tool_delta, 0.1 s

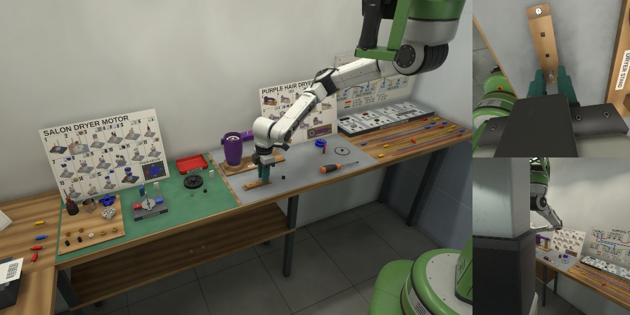R 89 758 1003, 0 100 0, -38 0 92, 22. Base. Camera 793, -2 55 84, 100 3 0

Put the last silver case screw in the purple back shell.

R500500500500500500478
